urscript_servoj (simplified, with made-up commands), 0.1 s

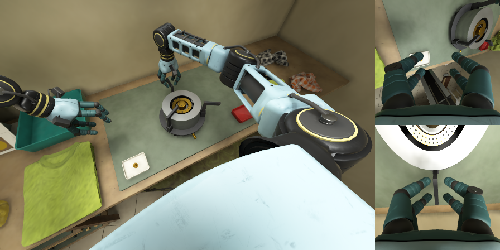R joints 73 31 -69 56 71 -89 -60, 615 -269 180, 4 1 -100, 15 99 1, 24, tips 19 -20 131, 19 20 131, -19 20 131, -19 -20 131. L joints 88 43 -88 96 -72 70 -48, 488 76 266, -5 -47 -88, -10 -88 47, 52, tips 19 34 131, 19 -34 131, -19 -34 131, -19 34 131. Torso joints 781. Base. Head -34 59. Camera 112 -38 665, 42 -29 -86, -56 -83 0
right: servoj([1.2709, 0.5488, -1.2056, 0.9709, 1.2379, -1.5520, -1.0512])
right: rq_move(200)
right: set_thumb([0.019, -0.020, 0.131])
right: set_index([0.019, 0.020, 0.131])
right: set_middle([-0.019, 0.020, 0.131])
right: set_ring([-0.019, -0.020, 0.131])
left: servoj([1.5339, 0.7578, -1.5445, 1.6783, -1.2487, 1.2254, -0.8303])
left: rq_move(136)
left: set_thumb([0.019, 0.034, 0.131])
left: set_index([0.019, -0.034, 0.131])
left: set_middle([-0.019, -0.034, 0.131])
left: set_ring([-0.019, 0.034, 0.131])
set_torso([0.781])
set_base([0.000, 0.000, 0.0000])
set_head([-0.5912, 1.0297])

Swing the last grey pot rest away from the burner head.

right: servoj([1.2098, 0.6752, -1.1641, 1.3299, 1.2409, -1.6392, -0.5543])
right: rq_move(197)
right: set_thumb([0.019, -0.021, 0.131])
right: set_index([0.019, 0.021, 0.131])
right: set_ring([-0.019, -0.021, 0.132])
left: servoj([1.5344, 0.7584, -1.5445, 1.6798, -1.2492, 1.2253, -0.8291])
left: rq_move(135)
left: set_index([0.019, -0.034, 0.132])
left: set_middle([-0.019, -0.034, 0.132])
left: set_ring([-0.019, 0.034, 0.132])
set_base([0.000, 0.000, 0.0003])
